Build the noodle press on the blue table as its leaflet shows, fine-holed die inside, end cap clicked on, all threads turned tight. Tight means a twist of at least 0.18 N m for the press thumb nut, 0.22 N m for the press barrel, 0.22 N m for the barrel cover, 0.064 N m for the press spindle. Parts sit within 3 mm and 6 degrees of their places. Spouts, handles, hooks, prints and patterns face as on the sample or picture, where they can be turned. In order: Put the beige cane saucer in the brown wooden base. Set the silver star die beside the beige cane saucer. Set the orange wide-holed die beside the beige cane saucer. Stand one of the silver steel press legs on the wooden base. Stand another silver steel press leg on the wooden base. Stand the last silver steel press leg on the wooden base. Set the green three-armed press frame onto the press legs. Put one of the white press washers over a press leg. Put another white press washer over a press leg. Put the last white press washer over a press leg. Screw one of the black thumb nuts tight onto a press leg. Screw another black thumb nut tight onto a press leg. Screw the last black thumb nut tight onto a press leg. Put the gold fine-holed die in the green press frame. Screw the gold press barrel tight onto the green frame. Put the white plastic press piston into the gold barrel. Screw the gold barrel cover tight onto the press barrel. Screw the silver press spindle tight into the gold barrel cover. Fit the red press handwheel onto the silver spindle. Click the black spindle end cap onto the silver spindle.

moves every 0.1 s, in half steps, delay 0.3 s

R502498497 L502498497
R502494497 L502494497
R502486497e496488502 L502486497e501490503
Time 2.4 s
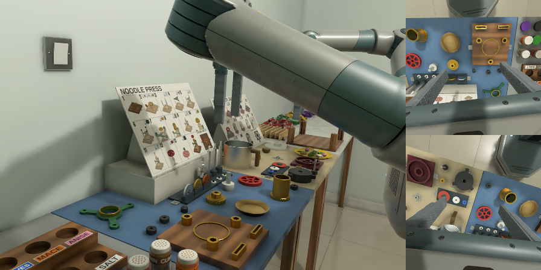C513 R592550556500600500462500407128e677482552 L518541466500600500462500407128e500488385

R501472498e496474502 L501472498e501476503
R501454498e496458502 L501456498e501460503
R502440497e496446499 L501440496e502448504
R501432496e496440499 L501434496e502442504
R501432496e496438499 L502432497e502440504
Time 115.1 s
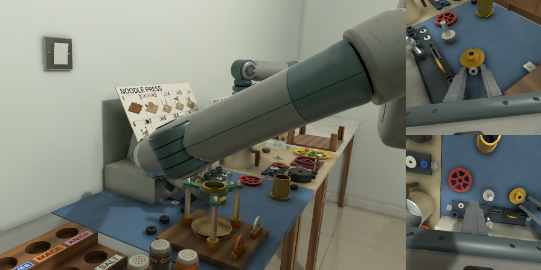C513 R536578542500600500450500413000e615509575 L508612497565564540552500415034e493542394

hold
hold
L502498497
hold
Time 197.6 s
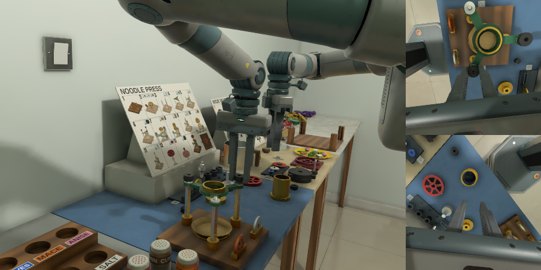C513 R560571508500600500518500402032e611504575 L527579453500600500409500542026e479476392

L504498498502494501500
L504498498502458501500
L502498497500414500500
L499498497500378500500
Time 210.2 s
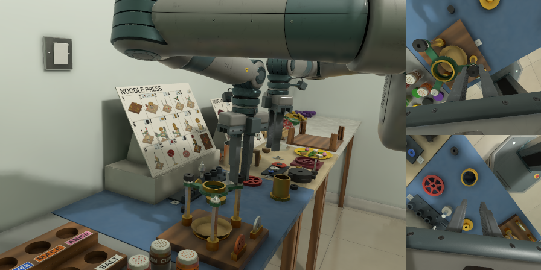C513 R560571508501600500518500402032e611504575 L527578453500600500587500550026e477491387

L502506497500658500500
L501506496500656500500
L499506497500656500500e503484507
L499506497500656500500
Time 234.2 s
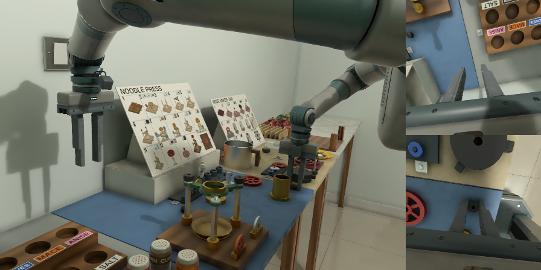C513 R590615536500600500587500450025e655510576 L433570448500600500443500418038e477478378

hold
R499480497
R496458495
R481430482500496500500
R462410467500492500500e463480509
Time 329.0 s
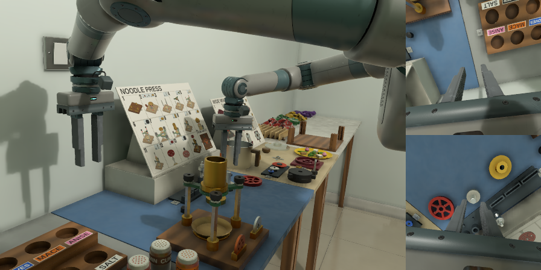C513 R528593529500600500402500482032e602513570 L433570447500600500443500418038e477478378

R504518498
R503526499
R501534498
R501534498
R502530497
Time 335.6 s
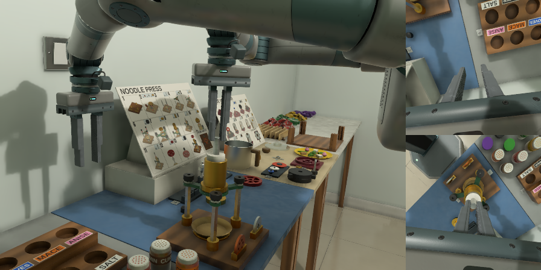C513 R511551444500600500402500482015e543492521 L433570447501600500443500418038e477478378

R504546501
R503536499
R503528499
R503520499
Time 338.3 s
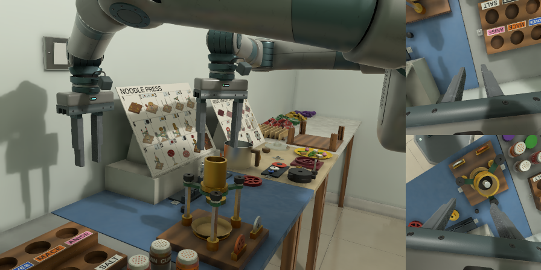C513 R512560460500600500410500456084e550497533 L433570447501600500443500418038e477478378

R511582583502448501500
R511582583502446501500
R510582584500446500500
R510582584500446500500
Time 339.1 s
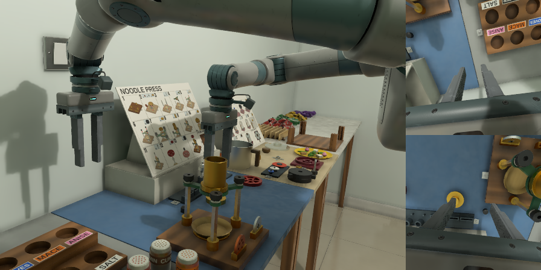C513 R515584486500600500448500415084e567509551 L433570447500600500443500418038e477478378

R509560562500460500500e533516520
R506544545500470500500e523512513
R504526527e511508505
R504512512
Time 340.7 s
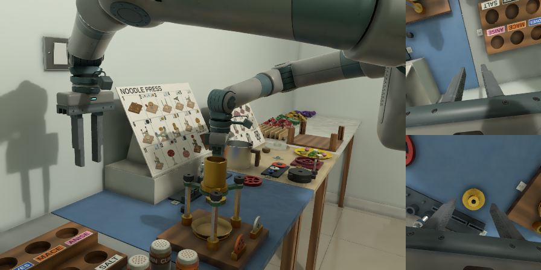C513 R516601502501600500483500401084e578515558 L433570447500600500443500418038e477478378

R503514499
R504530498
R501544498
R501556498
R501558498
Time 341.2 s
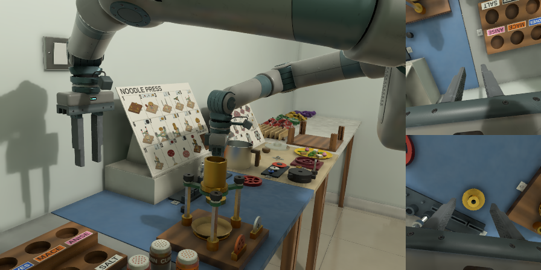C513 R516602502500600500483500401084e578515557 L433570447500600500443500418038e477478378

R504550498
R503536499
R503522499
hold
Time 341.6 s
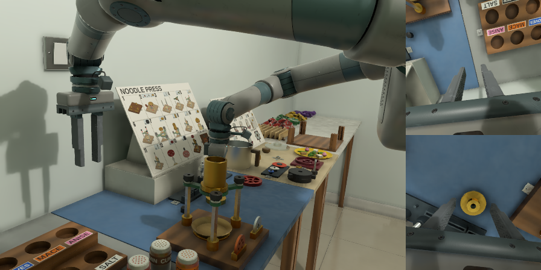C513 R516610502501600500483500401084e578520556 L433570447500600500443500418038e477478378

hold
R500498500502500501461
hold
hold
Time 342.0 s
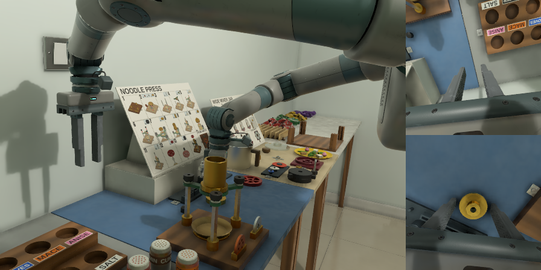C513 R517615502501600500483500401084e578523555 L433570447500600500443500418038e477477378

R503498499
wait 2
R503478499
R501458496500496500500e494474505
R498434482499486502500e485460504
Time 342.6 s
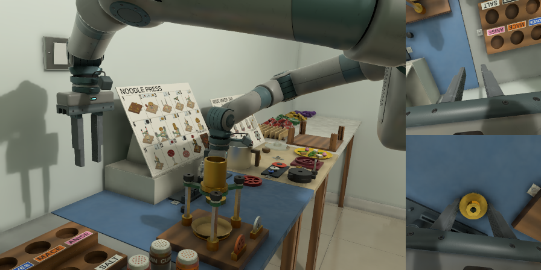C513 R516615502500600500483501401065e578523555 L433570447500600500443500418038e477478378

R498420464500474500500
R497412447500462500500
R497408437500454500500
R496408432500450500500
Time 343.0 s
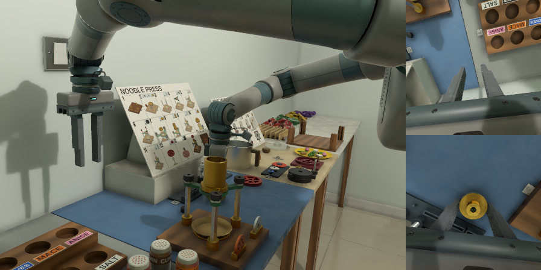C513 R516609501500600500486500401065e578520556 L433570447500600500443500418038e477478378

R497410430498448499500
R495410429500448500500
R497410430500448500500
R497410430500448500500
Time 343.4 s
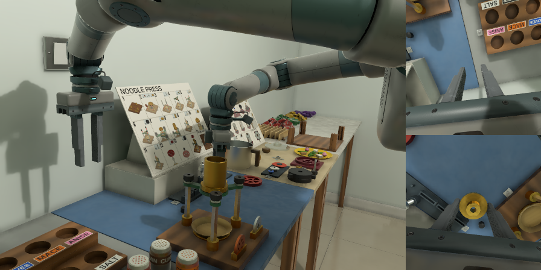C513 R515595492499600500510500400065e573513554 L433570447501600500443500418038e477478378

R495410429500448500500e449444461
R497410430500448500500e452444460
R497412430500448500500e453440459
R495410429500448500500e456446458
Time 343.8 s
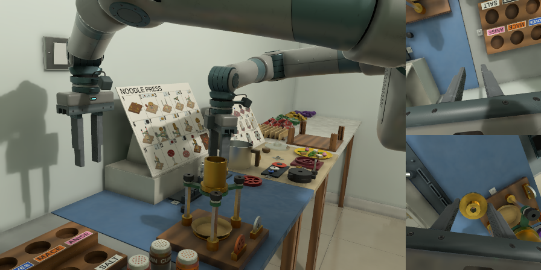C513 R515582481500600500537500407065e566505550 L433570447501600500443500418038e477478378

R495412429500448500500e455446452
R495412429500450500500
R495418429500450500500
R496432425500450500500
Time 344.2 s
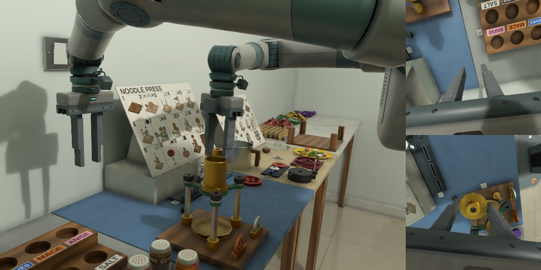C513 R514570472500600500558500419065e558496544 L433570447501600500443500418038e477478378

R496452417500448500500
R496476410500450500500
R495496412500452500500
R496508425500462500500
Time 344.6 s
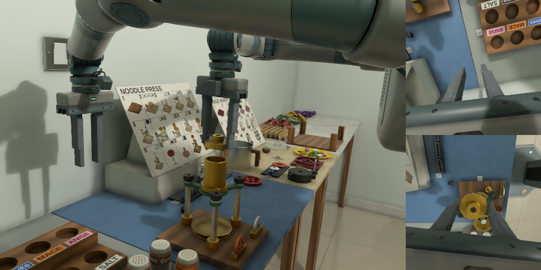C513 R512558461500600500578500437065e552488536 L433570447501600500443500418038e477478378

R498510443500472500500
R501506467
R503500485499492502500
hold
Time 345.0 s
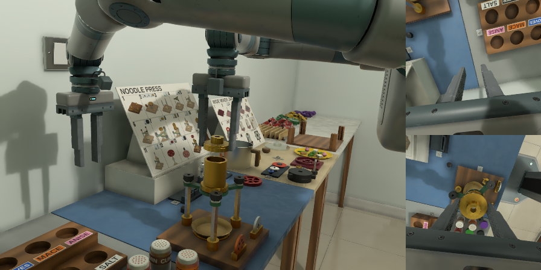C513 R511556447500600501591500459065e545487525 L432570447501600500443500418038e477478378

hold
hold
hold
hold
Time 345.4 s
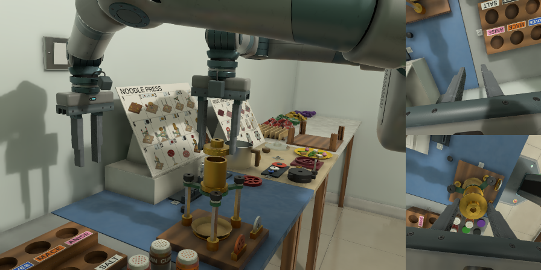C513 R511557443500600500594500466065e543488522 L433570447501600500443500418038e477478378

hold
R503498502
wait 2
R503502502
R503508502
R503512502
R502512501
R502512501
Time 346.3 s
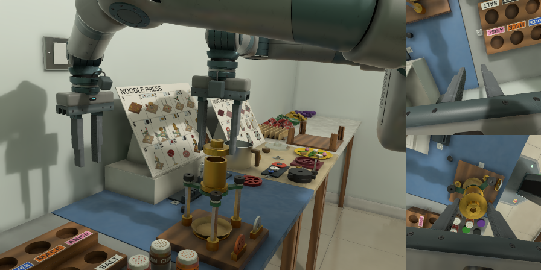C513 R511557443500600500594500466065e543488522 L432570447501600500443500418038e477478378

R502512501
R503514499
R503512499
R504510501
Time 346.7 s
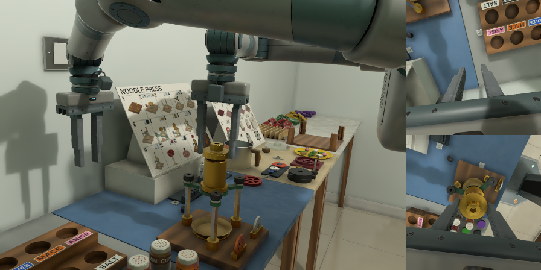C513 R511560444500600500594500466065e543490522 L432570447501600500443500418038e477478378

R504508501
hold
hold
hold
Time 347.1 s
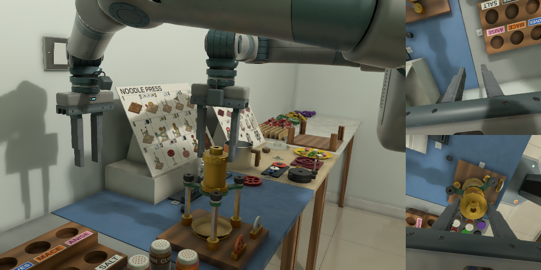C513 R511562444500600500594500466065e543491522 L432570447501600500443500418038e477478378

R503502502500516500500
R503504502500536500500
R503504502500572500500e500502500
R503504502500602500500
R503504502500624500500
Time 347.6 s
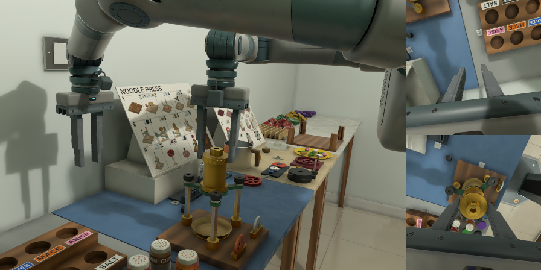C513 R511562443500600500593500463065e543492522 L433570447501600500443500418038e477478378

R503504502500634500500
R503504502500638500500
R503504502500640500500
R503504502500640500500e500506500
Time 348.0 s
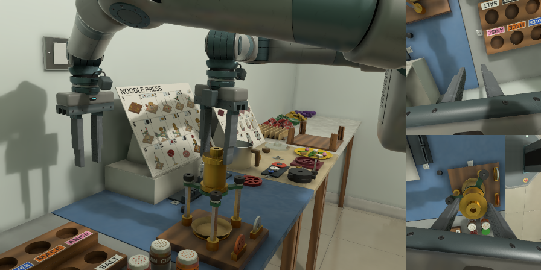C513 R511562443500600500570500428065e543492522 L433570447501600500443500418038e477478378

R503504502500640500500
R502504501500640500500
R502504501500640500500
R502504501500640500500
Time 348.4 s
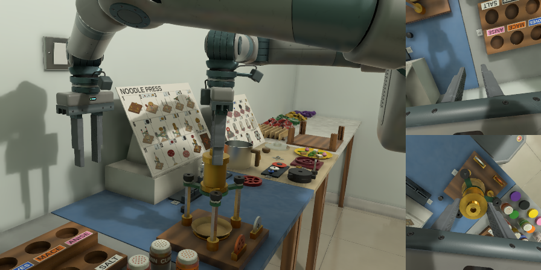C513 R511562443500600500495500400065e543493522 L433570447500600500443500418038e477478378

R503504502500642500500
R503504502500642500500e502508504
R503504502500634500500
R503504502500600500500
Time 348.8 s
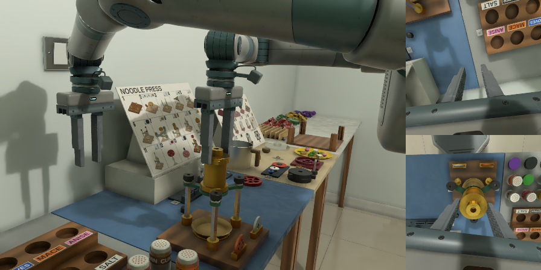C513 R511562443500600500436500423065e543493522 L433570447500600500443500418038e477478378

hold
hold
hold
hold
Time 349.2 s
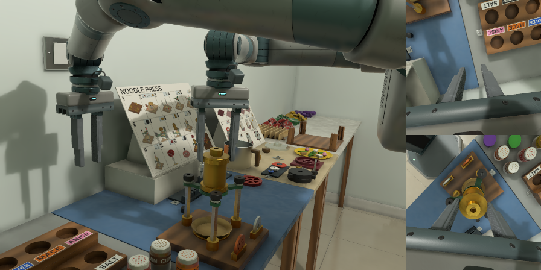C513 R511563443500600500401500486065e543494522 L433570447501600500443500418038e477478378

hold
R503506502500502500511
hold
hold
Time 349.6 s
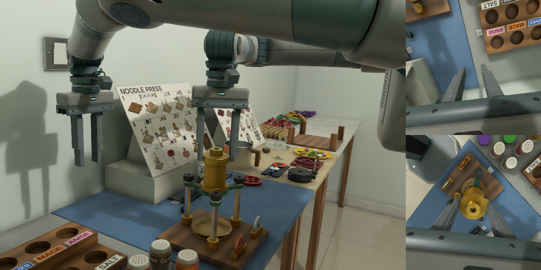C513 R511563443500600500400500493065e543494522 L433570447501600500443500418038e477478378

hold
R503496499499492502500
R503496499499456502500
R503498499499412502500
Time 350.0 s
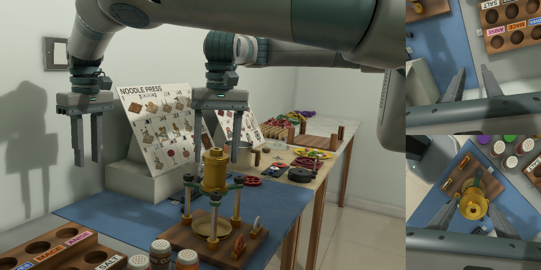C513 R511564444501600500400501494076e543494522 L432570447501600500443500418038e477478378

R502498501500378500500
R502498501500360500500
R503498502500354500500e500492500
R504496501500352500500
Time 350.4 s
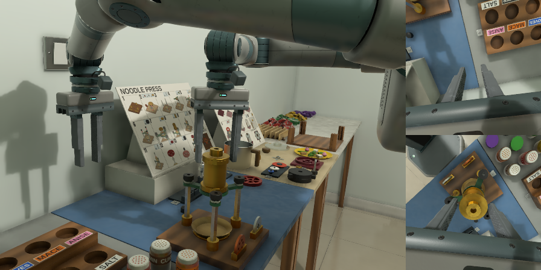C513 R511563444500600500405500469076e543494522 L433570447500600500443500418038e477478378

R504496501500352500500
R503498499500350500500
R503498499500350500500
R502498501500350500500
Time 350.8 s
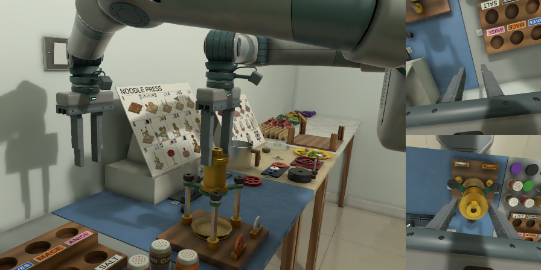C513 R511563444500600500453500412076e543493522 L432570447501600500443500418038e477478378

R504498501500352500500e500496500
R504496501499352502500
R504496501499352502500
R502498501499350502500
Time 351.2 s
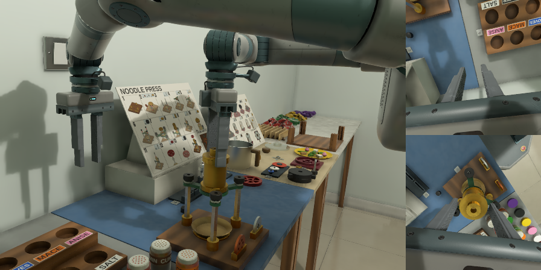C513 R511563444500600500530500405076e543493522 L432570447501600500443500418038e477478378

R502498501500350500500
R502498501502350501500e498494496
R504498501502350501500
R504496501500350500500
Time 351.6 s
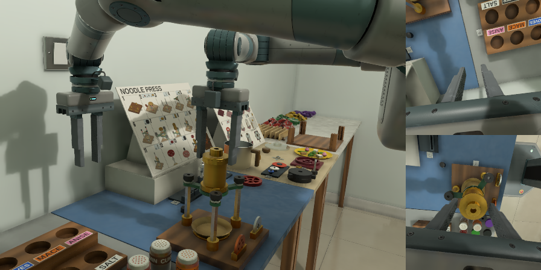C513 R511563444500600500589500455076e543492522 L433570447501600500443500418038e476477378

R503496502500352500500
R502496501500352500500e500496500
R502498501499352502500
R502498501499350502500
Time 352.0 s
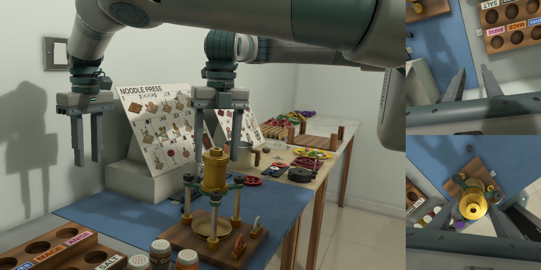C513 R511563444500600500595500532076e543491522 L432570447501600500443500418038e477478378

R503498499499350502500
R504498501500350500500
R504496501500350500500
R504496501500352500500e499494502
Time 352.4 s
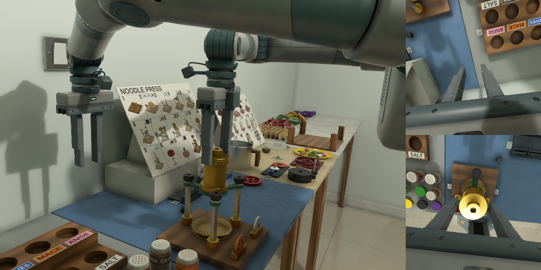C513 R511563444500600500544500590076e543491522 L433570447501600500443500418038e477478378

R502496501500352500500
R502498501500358500500
R502498501500394500500
hold
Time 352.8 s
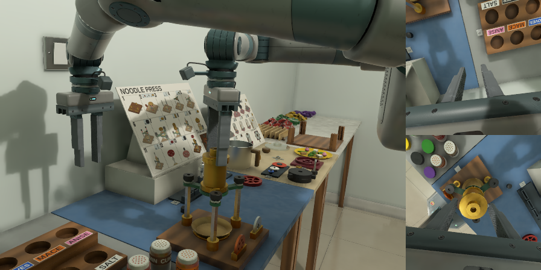C513 R511563444500600500467500594076e543491522 L433570447501600500443500418038e477478378

hold
R504498501500492500469
hold
hold
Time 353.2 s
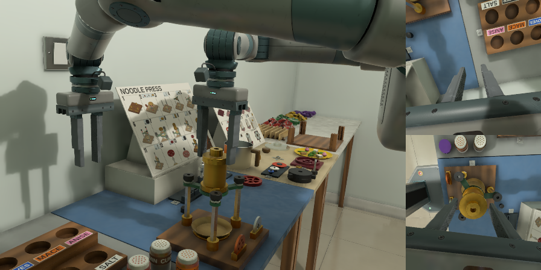C513 R511562444500600500423500564076e543490522 L433570447501600500443500418038e477478378

hold
R502498501500502500500
R502502501500516500500
R502504501500536500500
R502506501499576502500
R502506501500612500500
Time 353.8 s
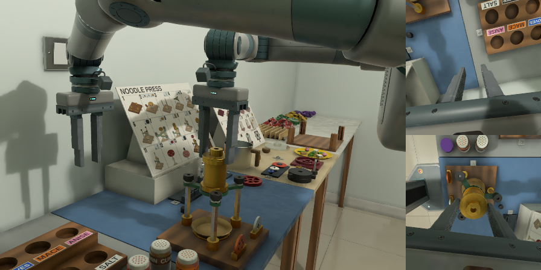C513 R511562444500600500422500562066e543490522 L432570447501600500443500418038e477478378

R502506501500638500500e500506500
R502506501500652500500
R502506501500656500500
R502506501500658500500
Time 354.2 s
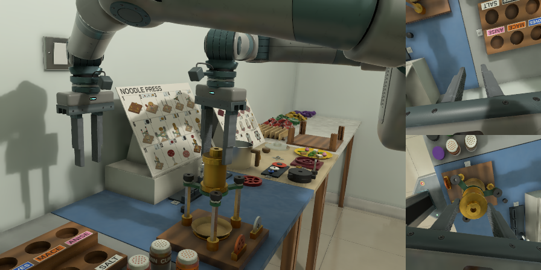C513 R511562444500600500437500578066e543491522 L433570447500600500443500418038e477478378

R502506501500658500500
R503506502500658500500e502508504
R503506502500658500500
R503506502500658500500
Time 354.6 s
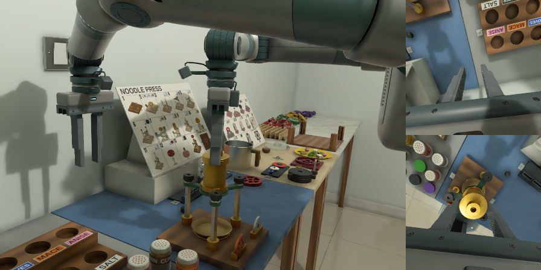C513 R511563443500600500510500599066e543491522 L433570447500600500443500418038e477478378

R503506502500660500500
R503506502500660500500e500506500
R503506502500660500500
R503506502500658500500
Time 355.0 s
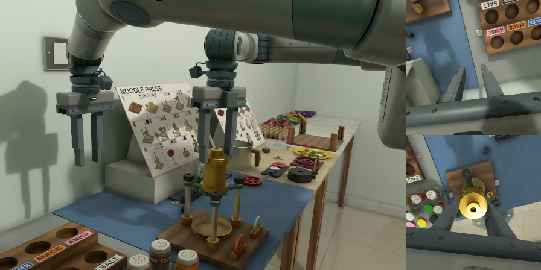C513 R511563443500600500580500559066e543491522 L433570447501600500443500418038e476477378

R503506502500658500500
R503506502500658500500
R503506502500658500500
R503506502500658500500
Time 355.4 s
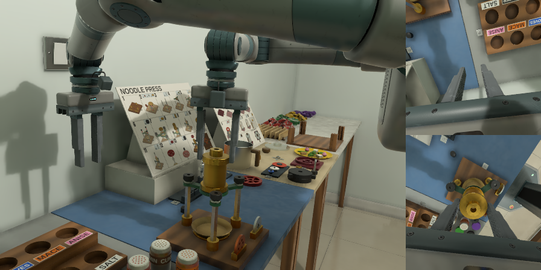C513 R511563443500600500598500480066e543492522 L433570447500600500443500418038e477478378

R503506502500658500500e499510497
R503506502500660500500
R503506502500660500500
R503506502500660500500e502510504
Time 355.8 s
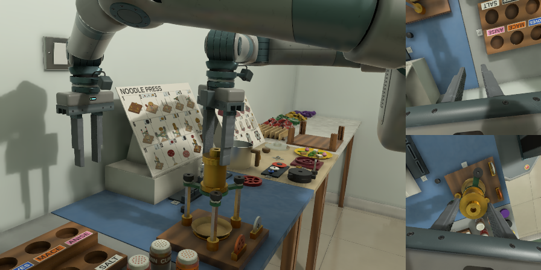C513 R511563443500600500551500414066e543493522 L433570447500600500443500418038e477478378

R503506502500658500500
R503506502500658500500
R504506501500658500500
R504506501500650500500e502514504
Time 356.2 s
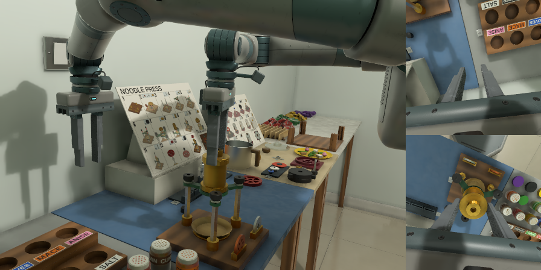C513 R511563444500600500461500408066e543494522 L433570447501600500443500418038e476477378

R504506501500612500500
R503506502500568500500
hold
hold
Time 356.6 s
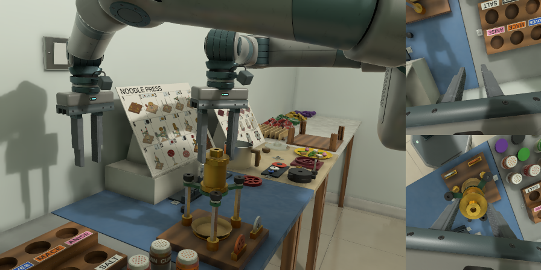C513 R511563444500600500410500457066e543495522 L433570447500600500443500418038e477478378

hold
hold
R502506501500500500511
hold
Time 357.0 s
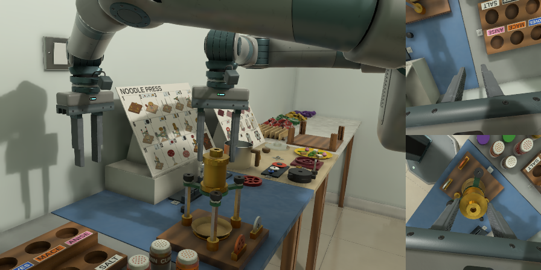C513 R511563444500600500400500495066e543495522 L433570447500600500443500418038e477478378

hold
hold
R506498499499494502500
R506496499499456502500
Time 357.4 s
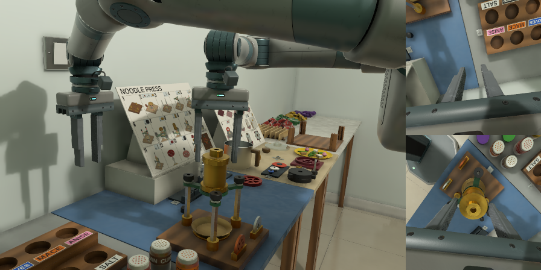C513 R511564444500600500400500495077e543496522 L432570447501600500443500418038e477478378

R504496501500412500500
R503498502500376500500
R502498501500360500500e500494500
R502498501500354500500
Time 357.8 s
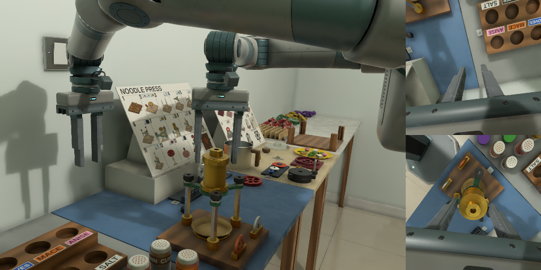C513 R511564444500600500400500491077e543496522 L433570447501600500443500418038e477478378

R503496499500352500500
R504498501500350500500
R504498501500350500500
R503498502500350500500e500494500
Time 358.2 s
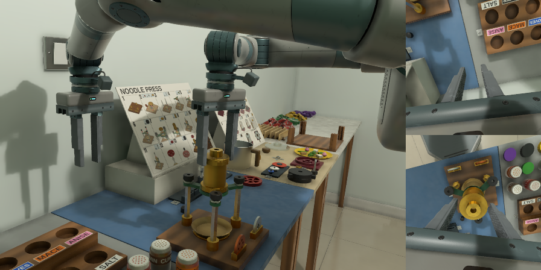C513 R511564444500600500429500430077e543495522 L432570447501600500443500418038e477478378

R502496501500350500500
R502496501500350500500
R503498499500350500500
R504498501500350500500
